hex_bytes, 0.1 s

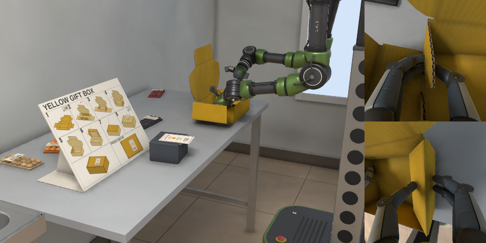R 246 564 2144, -36 91 -18, 34 31 89, 31, tips 0 -25 146, 12 23 147, -12 22 147. L 114 607 1939, -62 70 36, 47 -4 88, 0, tips 0 8 144, 12 -8 146, -12 -6 145. Base. Camera 632, 0 31 95, 100 0 0

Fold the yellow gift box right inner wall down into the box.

80C7FD83E74E8457F7C46800800800800800800800800800800800800800800800FF2800800800800800800800800800800800800
